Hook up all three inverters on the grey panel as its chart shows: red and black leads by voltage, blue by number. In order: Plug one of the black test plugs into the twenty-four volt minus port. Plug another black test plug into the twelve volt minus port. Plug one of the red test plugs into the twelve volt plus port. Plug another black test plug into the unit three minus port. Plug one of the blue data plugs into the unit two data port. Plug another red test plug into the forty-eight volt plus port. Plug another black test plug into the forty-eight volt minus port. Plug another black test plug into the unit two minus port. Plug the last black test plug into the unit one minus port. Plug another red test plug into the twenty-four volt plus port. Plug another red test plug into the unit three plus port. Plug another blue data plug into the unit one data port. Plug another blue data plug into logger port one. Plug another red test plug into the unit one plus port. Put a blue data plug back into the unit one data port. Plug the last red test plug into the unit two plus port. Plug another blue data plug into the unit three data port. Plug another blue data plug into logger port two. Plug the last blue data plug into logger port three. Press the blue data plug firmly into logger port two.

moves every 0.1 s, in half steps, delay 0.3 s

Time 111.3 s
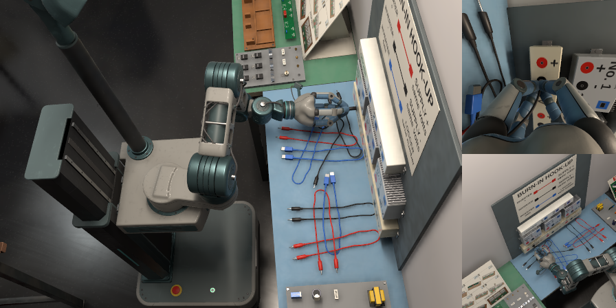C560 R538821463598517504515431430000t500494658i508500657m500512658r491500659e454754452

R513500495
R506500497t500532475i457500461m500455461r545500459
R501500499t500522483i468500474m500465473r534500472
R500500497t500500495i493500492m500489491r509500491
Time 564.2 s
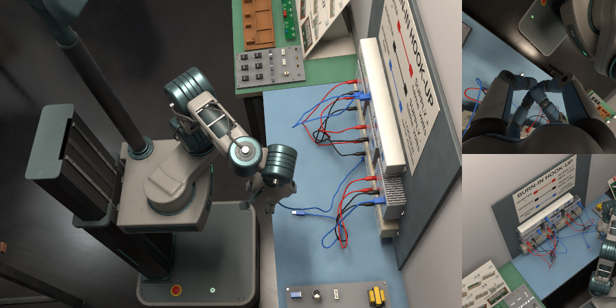C560 R477785379484597519507482598000t500482653i510500651m500492638r480500655e439716415

R488484486500498500500
hold
Rt499517491i474500478m500500501r535500476
Rt499512494i480500484m500506505r528500482
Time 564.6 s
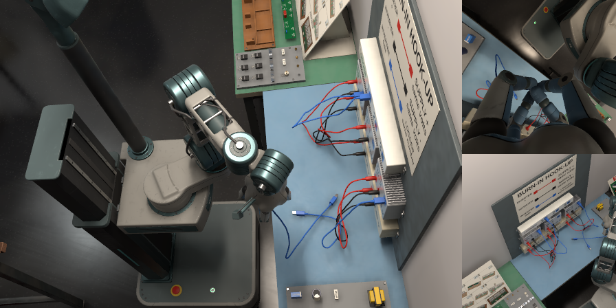C560 R473777371483597518504482598000t500482653i510500651m500492638r480500655e439713415

Rt499511495i482500486m500508507r527500484
Rt499511495
Rt499511495m500507506
hold
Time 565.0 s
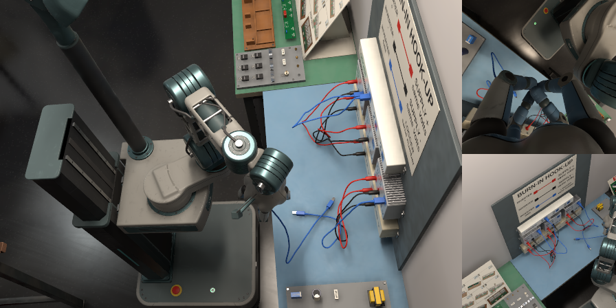C560 R474777371483597518504483598000t500482654i510500651m500492639r480500655e440713414

hold
R500498500
R503488503
R510474507
R516452515500498500500
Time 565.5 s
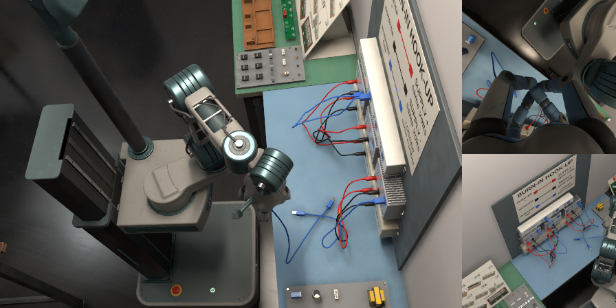C560 R474777371483597518504483598000t500482654i510500651m500492639r480500655e440713414

R524434522500496500500
R531416525500496500500t499513493i479500483m500505504r529500481
R532410527500496500500t499516492i476500480m500502502r533500478
R527428524500496500500t499518489i473500476m500499499r537500473
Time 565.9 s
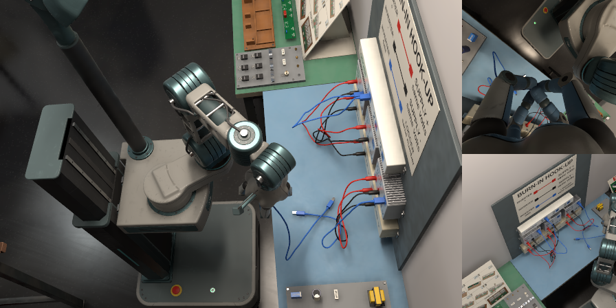C560 R476770373483597518503483598000t500482654i510500651m500492639r479500655e440713416

R515460516t499520487i478500482m500501502r539500469e495498476
R503484508t499521487i482500485m500504505r538500470e483498474
Rt499521487i484500487m500506508r536500472e486498482
Rt499521488i485500488m500507509r534500474
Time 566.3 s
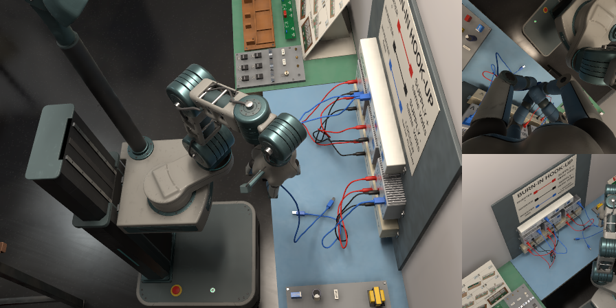C560 R482754379483597516500484599000t500481655i503500646m500487633r481500654e442713413

Rt499516491i491500493m500513513r528500481
Rt499511495i498500498m500518516r521500487
Rt499509496i499500499m500520516r520500488
Rt499514493i494500495m500515513r525500484
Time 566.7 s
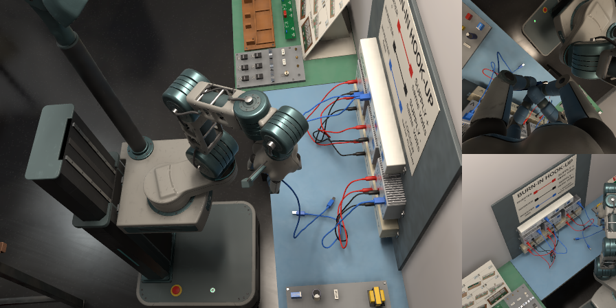C560 R482753379483597516500483599000t500480654i502500646m500486632r482500654e440713411

Rt499515492i490500492m500511510
Rt499516492
Rt499516492r524499484
Rt499516492r524499485
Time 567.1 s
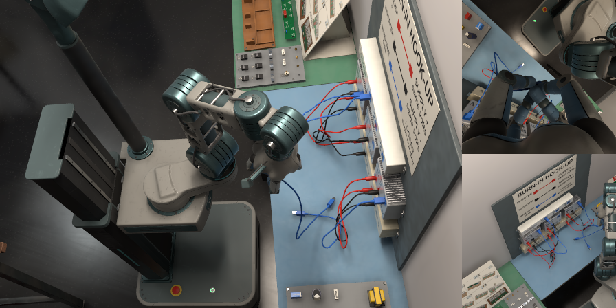C560 R482753379483597517500483599000t500479655i506500649m500490636r482500654e440713410

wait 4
Rr524499485
Rr523499485
Rr523498485
Rr523498486e505500507
Rr523498486
R497498503497500492500r523498486
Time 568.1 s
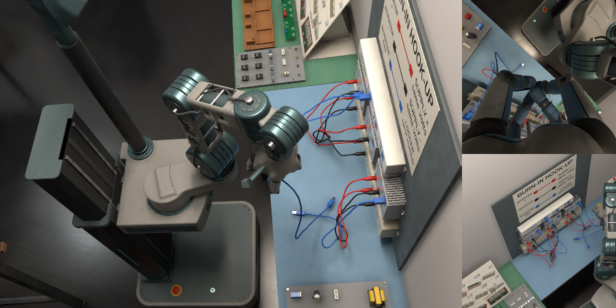C560 R482753379483597517500483599000t500479655i506500649m500490636r482500654e440713410

R495496509493500480500t499516491r523498486
R491492519489502468500t499516491r523498486
R491488530484502455500t499518490i488500490m500509508r525498484
R487484535479504449500t499522487i482500486m500504505r530498479
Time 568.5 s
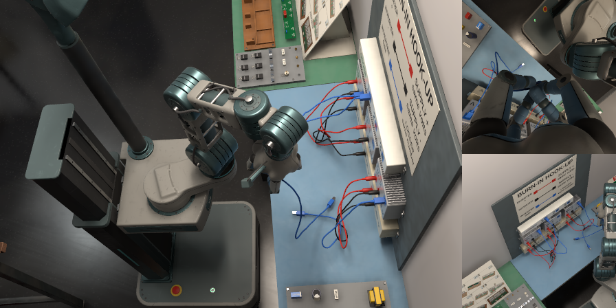C560 R482753379487598516499484599000t500479655i506500649m500490636r482500654e437713414

R484476547478504444500t499524485i479500483m500501503r534498475
R482468562476504443500i480500483m500502503r534498475
R478460572479504449500r533498475
R475456580482504454500i483500485m500506506r533498476
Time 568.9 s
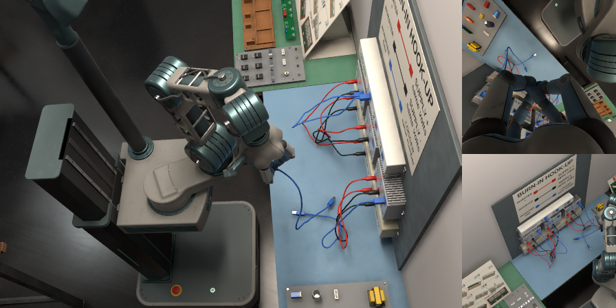C560 R481750385519598504498496600000t500480655i504500648m500489635r483500654e419717425

R478460586487502464500i484500486m500506507r533497476
R478466586495500473500r533497476e422508505
R478474583501498482500r533497476
R477482582505496488500r533497476
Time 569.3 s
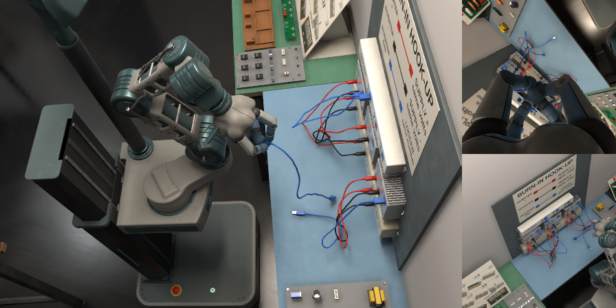C560 R478742401553584490502511599000t500480655i502500646m500486633r483500654e393725425

R477484579508496491500r533497476
R479486573510496492500t500520488i488500490m500510510r528497481
R483490557508496494500t500518490i491500492m500512512r525497484
R488494540t500521488i487500489m500509510r529497480
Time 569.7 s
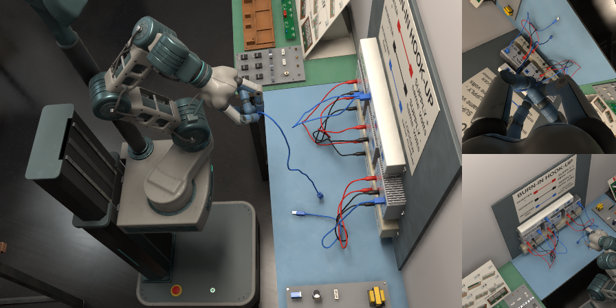C560 R473736418564577491502510599000t500480655i502500646m500486633r483500654e382724425

R494496522503498497500t500519490i491500493m500513512r524496485
Rt500517491i494500495m500515513r521496487
Rr521496488
Rr521496488
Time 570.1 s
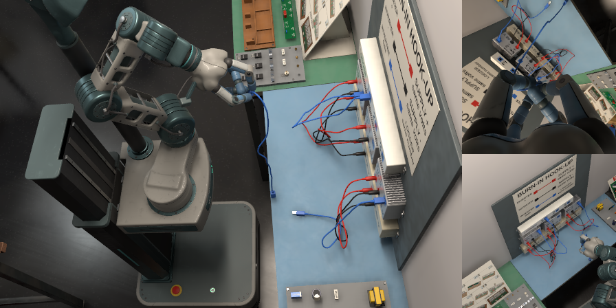C560 R470735428566575495501506600000t500479655i502500647m500487633r483500654e378722423

Ri492500494r521496487
Rr522496487
Rm500513511r522495487
Rr522495487
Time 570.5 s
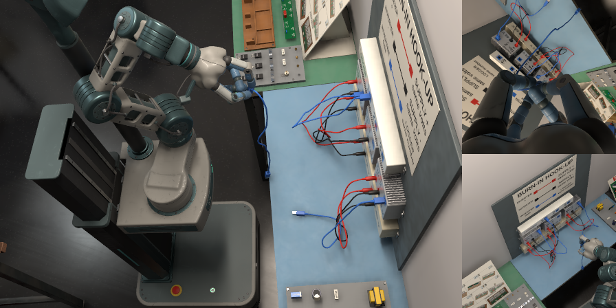C560 R470734429567574496500505600000t500479655i504500648m500488635r482500654e378722422

Rr522495487
Rr522495487
Rr522495487
Rr521495487
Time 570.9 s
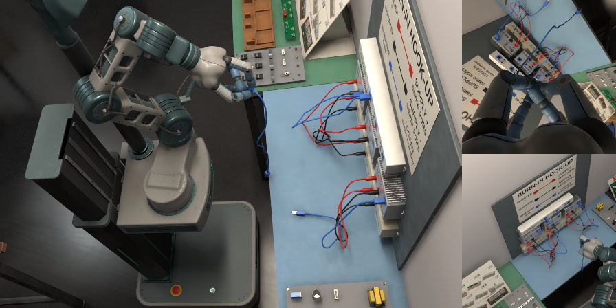C560 R470734429567574496500505600000t500479655i504500648m500488635r482500654e378722422

Rr521495487
Rr521495487
Rr521495487
Rr521495487
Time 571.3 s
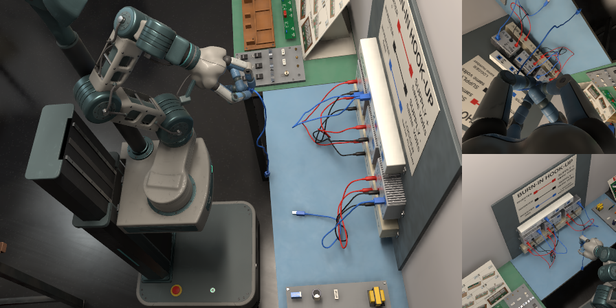C560 R470734429567574496500505600000t500479655i504500648m500488635r482500654e378722422

Rr521495487
Rt500518490r521494487
Rr521494487
Rr521494487
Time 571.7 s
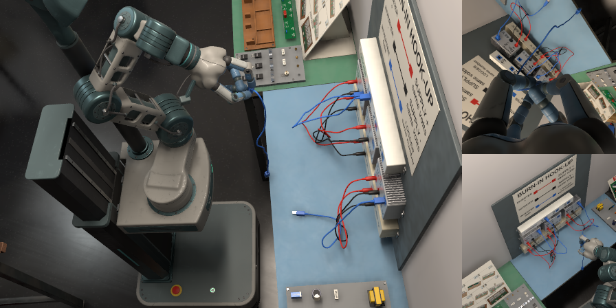C560 R470734429567574496500505600000t500479655i504500648m500488635r482500654e378722422

Rr521494487
Rr521494487
Rr521494488
R500498500r521494488
R506492500503502500500r521494488
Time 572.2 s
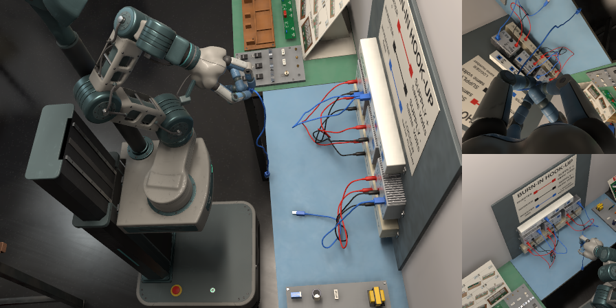C560 R470734429567574496500505600000t500480655i504500648m500488635r482500654e378722422

R510486501507502498500r521494488
R519478503511502497500r521494488e512500511
R524472509517504496500r521494488e519498512
R532476518517506499500t500519489i490500492m500512510r522494486
R540484528517508502500r522494486
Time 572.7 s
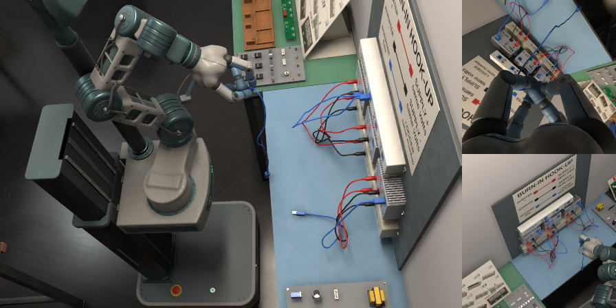C560 R471732430568574498501502600000t500480655i504500648m500488635r482500654e380722424

R542494531519512503500t500522487i487500489m500508508r526494483
R544504526523518505500t500524485i483500486m500505506r530494480
R547522511532530510500t500526483i481500483m500503504r532494477
R549542493540542512500i482500484m500504505r532494477e552504455
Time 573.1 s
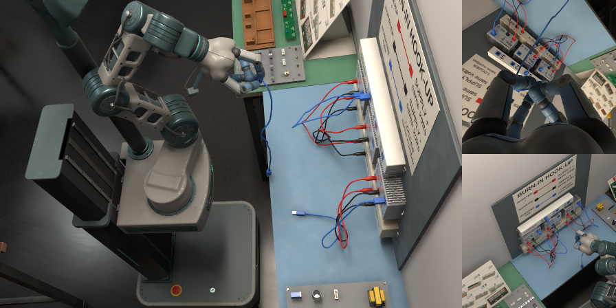C560 R479728434567574503507490599000t500480655i504500648m500488635r482500654e388719426

R553558478547554516500t500524485r532494477
R552566466552562517500r532494477
R559568459554566514500i483500485r532494477
R563566455554568512500r532494477
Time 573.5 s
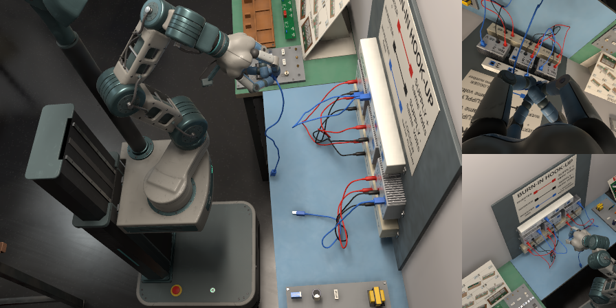C560 R488734435562578505532468589000t500480654i503500647m500487634r482500654e399720417

R567562450554570509500r532494477
R571562449556572507500r532494477
R574564446555574505500r532494477
R572568444557574503500r532494477
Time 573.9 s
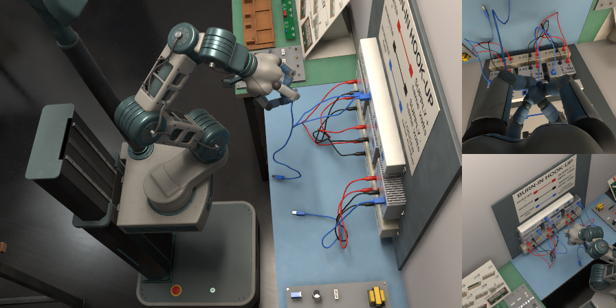C560 R501748427557582507571447546000t500480654i503500647m500487634r482500654e413723393

R569572452555570496500r532494477
R566576460549566491500r532494477
R567578469540560485500r532494477
R564576474533554481500r532494477
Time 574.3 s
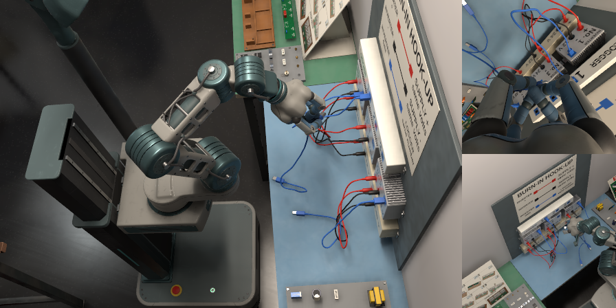C560 R517762416558581507581444482000t500480654i502500647m500487633r482500654e418719378

R561564480526540480500r532494477
R557546487519526485500r532494477
R548528492510514492500r532493477
R535512497r532493477
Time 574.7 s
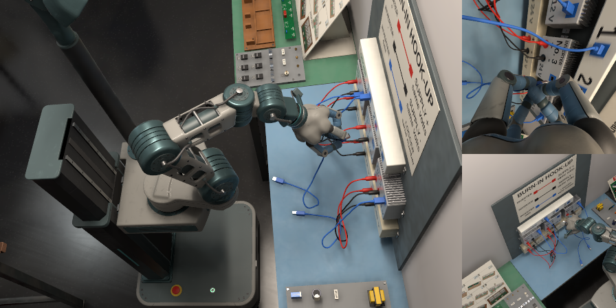C560 R531778410568573501558448437000t500480654i502500647m500487633r482500654e423716383

R521504500r532493477
Rt500521487i486500488m500508508r528493480
R501500499501500499500t501516491i493500494m500514512r521492487
Rt501516492i494500495m500515513r520492488
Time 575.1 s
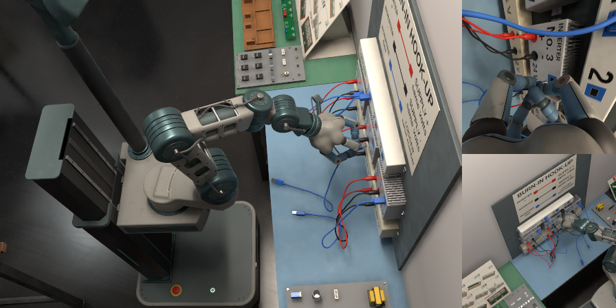C560 R540783408571570499549450429000t500480654i502500647m500487633r482500654e430714387

Rt501519490r520492489
Rr520492488
Rm500513512r521492488
Rr521492487
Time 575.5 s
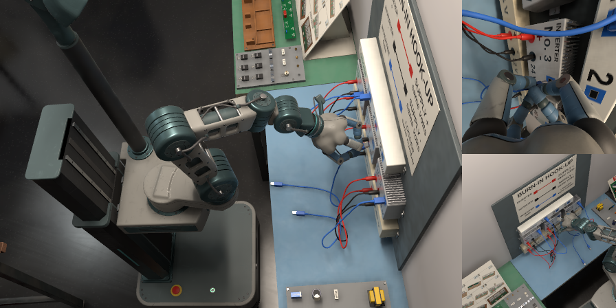C560 R540783408572570500549450429000t500480654i504500648m500488634r482500654e430714387

Rr521492487
Ri492500493r521492487
R501498501499500501500r522492487
R504494501499500510500r522492487
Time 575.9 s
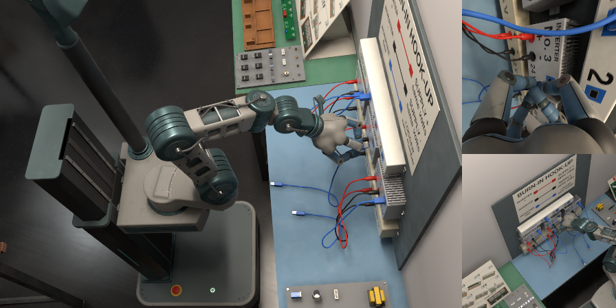C560 R540783408572570500549450429000t500481654i504500648m500488635r481500655e430714387

R507492504499500518500r522492487
R510494501499500518500r522492487
R513496501501500514500r522492487
R511498499500500508500r522492487
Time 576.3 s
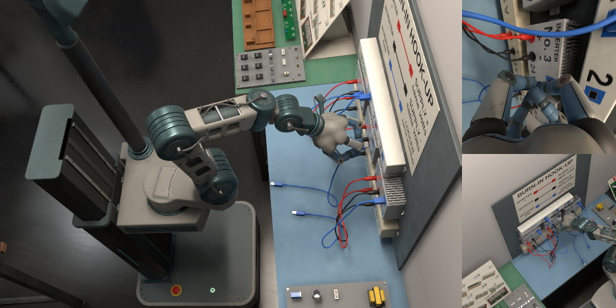C560 R541783408568573499551451429000t500481654i504500648m500488635r481500655e432713388

R510498501r522492487
R507494501r522492487
R503490500r522492487
R501488499r522492487
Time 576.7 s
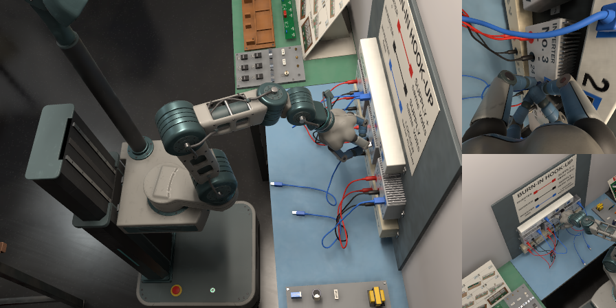C560 R543782409561579499555456429000t500481654i504500648m500488635r481500655e436713389

R503488497500500497500t501515492i495500496m500516513r518492490
R501490499504500490500t501518490i491500493m500512511r522492487
R500494500505500483500t501521487i487500490m500509508r526492483
R497498500496500480500t501519489i488500491m500510509r525492485
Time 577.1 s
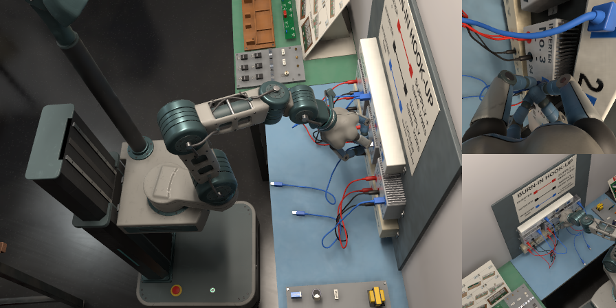C560 R543781409561579499556457429000t500481654i504500648m500489635r481500655e436713389

R499500501491500481500t501520488i487500490m500509508r527493483
R499500501496500480500t501522486i484500487m500506506r531493479
R497500500503500481500t501525484i481500483m500502504r534493475
R499498499r534493475
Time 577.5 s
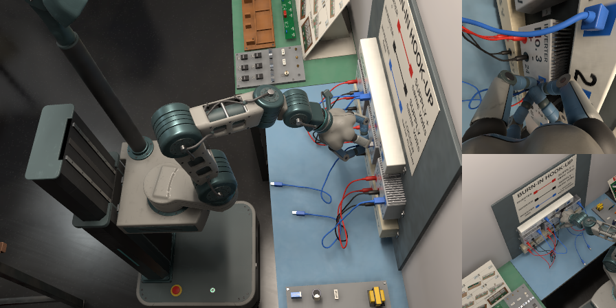C560 R543780409570572499550450430000t500481654i505500648m500489635r481500655e432713388

R500498500501500496500t501522486m500503505r534493475
R500498500i482500485r534493475
Ri483500485r534493475
Rr534493475
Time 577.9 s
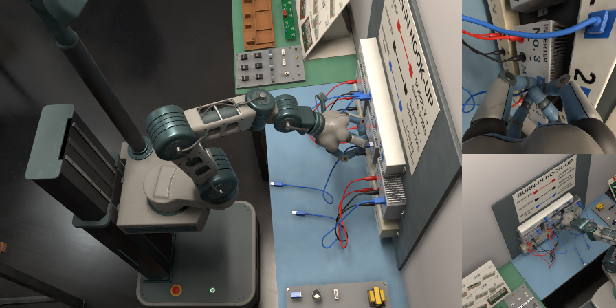C560 R543780409576565500545446429000t500481654i503500647m500488634r481500655e430714387

Rm500505506r534493475
Rr534493475
R503500500500500500500r534493475
R506500500500502503500r534493475
R508500500r534493475
R508500500r534493475
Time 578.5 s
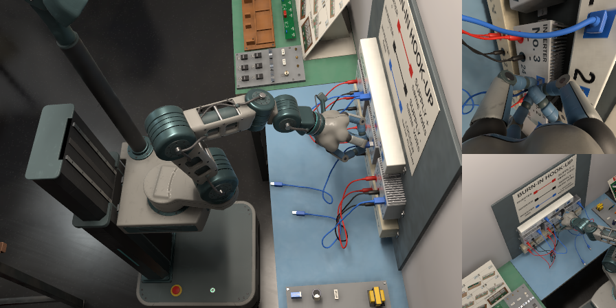C560 R543779409576564500545446429000t500481654i503500647m500487634r481500655e430714387

R508500500r534493475
R508500500r534493475
Rr534493475
R506500500r534493475
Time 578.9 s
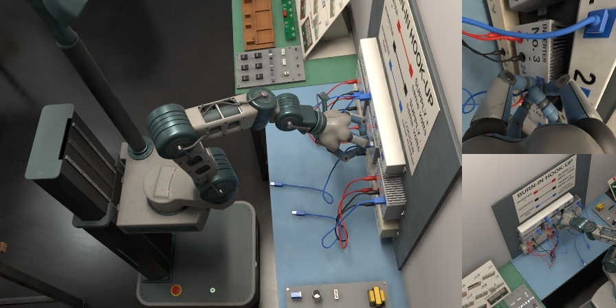C560 R544780409575566499545446429000t500481654i503500647m500487634r481500654e431714388

Rr534493475
Rr534493475
Rt501522487r534493475
R507500501r534493475
R510500501r534493475
Rr534493475
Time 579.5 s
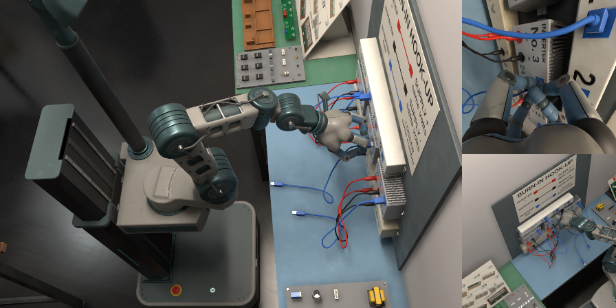C560 R544780409575566499546447429000t500481654i503500647m500487634r481500654e431714388

R513500501r534493475
Rr534493475
Rr534493475
Rr534493475
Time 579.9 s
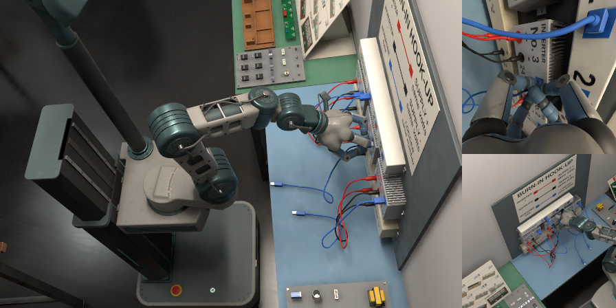C560 R545780409575566499546447429000t500481654i503500647m500487634r481500654e432714388

Rr534493475
Rr534493475
Rr534493475
R513500501r534493475
R516500501r534493475
Rr534493475
R514502499r534493475
Rr534493475
Rr534493475
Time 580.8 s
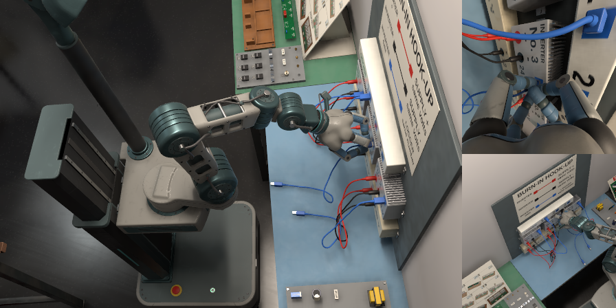C560 R546779409575566499546447429000t500481654i503500647m500487634r481500654e433713389

Rr534493475
Rr534493475
Rt501522487r534493475
Rt501522487r534493475
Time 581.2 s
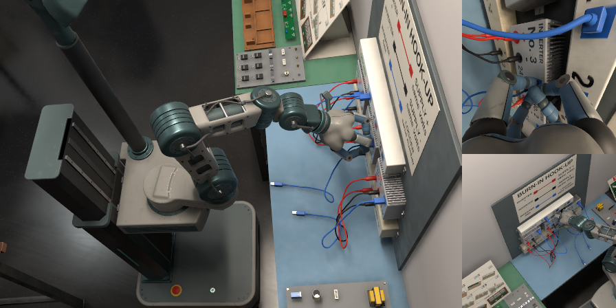C560 R546779409575566499546447429000t500481654i503500647m500487634r481500654e433713389

Rt500516491i488500490m500503504r525497484
R504502501500500494500t500505498i496500497m500501501r508498496
R501502501500500492500t500499500i501500500m500501500r499500500
R499502501499500486500t500497500i503500500m500504501r497500500
R497504500499500480500t500495500i507500501m500509504r495500500
R493504499500500476500t500491502i516500506m500525516r492500501
R489502501502500474500t500491503i515500507m500526518r493500502
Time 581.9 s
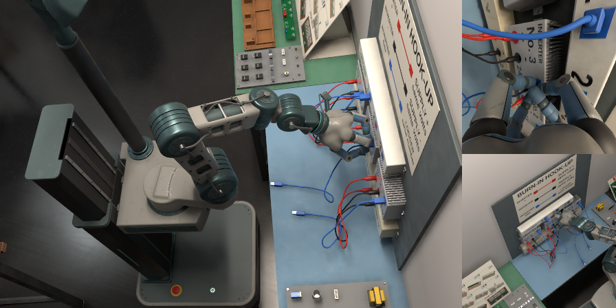C560 R546779409579562499543444429000t500479654i505500648m500487633r478500655e432714388

R482494499500500479500t500497502i512500505m500524516r497500502e488504478
R476488500499500486500i509500504m500519511r499500501e499500453
R474486496500498492500i508500503m500514507r500500501e506498443
R476490497500498500500t500500501m500511505e496500453
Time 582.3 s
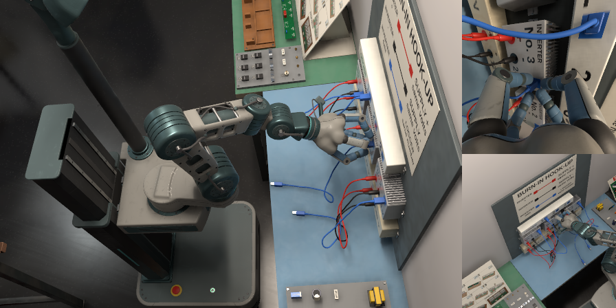C560 R544779409588548499533438429023t500470657i520500654m500512649r471500656e429714386

R472492498498494509500t500500501i501500501m500505503r501500500e481506458
R459490498496490516500i502500501m500505502r500500501e466510448
R444490490494484524500m500503501e456510435
R434492483489474533500e447508433
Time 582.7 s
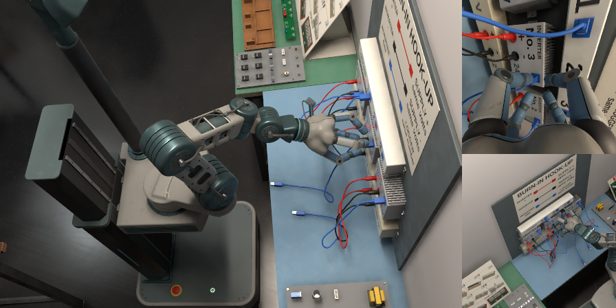C560 R539776409588547501534437430036t500471657i527500657m500526656r471500657e427715376

R428498481485462540500t500501500m500500501r501500500e441504449
R427504476481450545500
R431510475479438546500
R436516472479430543500
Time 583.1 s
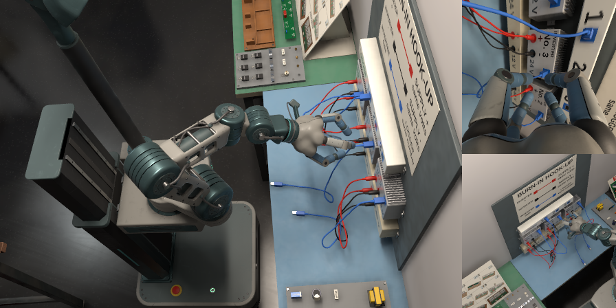C560 R525776406575565511558442443038t500472658i528500657m500528657r471500658e417716363

R442524469480424536500i499500500
R448534471480420531500
R456542474478416524500
R468552476478414515500
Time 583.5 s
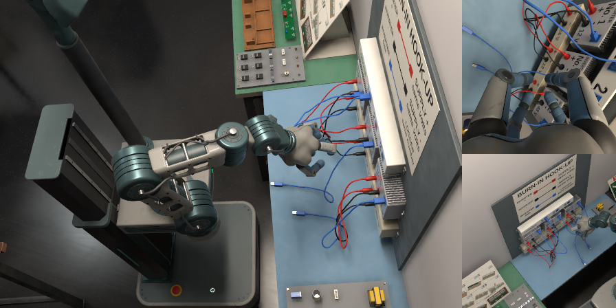C560 R510779401544586527590458487036t500472658i528500657m500528658r472500658e413714365

R472558477478410510500
R473560476481408509500
R476560476485408508500
R479562475490408508500
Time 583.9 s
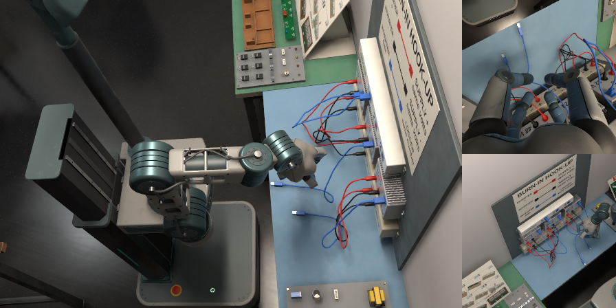C560 R502790396515594530583471548036t500472658i527500657m500528658r472500658e425713365

R482564481493408507500
R490566488496408507500
R497570494499408507500
R504574501500408508500
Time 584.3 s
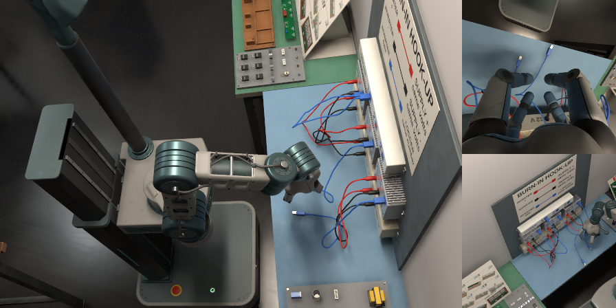C560 R497803391491597525536480591036t500472658i527500657m500528658r472500658e438715365

R509572505502414507500
R512564508505426507500e563540523
R509550508505442507500
R507536504503460506500
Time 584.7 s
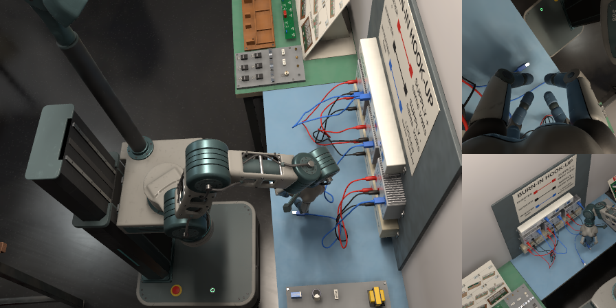C560 R496818390472595513474480594036t500472658i527500657m500528658r472500658e454721369

R506520505503476503500
hold
hold
R500500500499500499500
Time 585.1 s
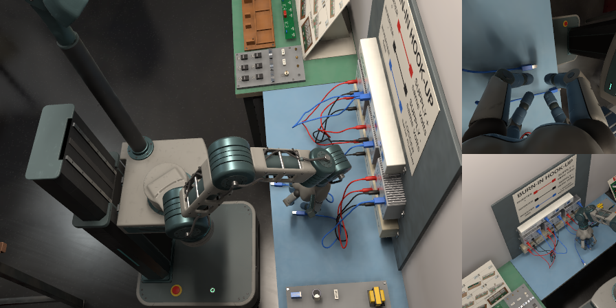C560 R498826391464593506447475581036t500472658i527500657m500528658r472500658e463727372

hold
hold
hold
R498516485
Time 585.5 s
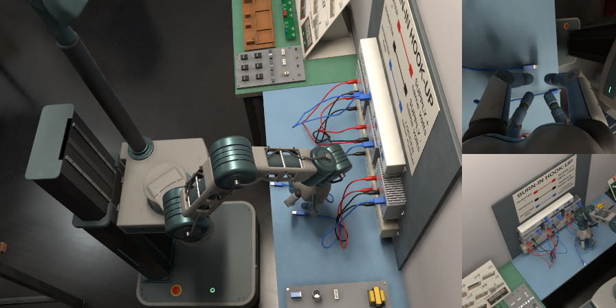C560 R498826391464593505446475580036t500472658i527500657m500528658r472500658e463727372

R496534472501498499500
R494548468
R496550472500498500500
R498544482
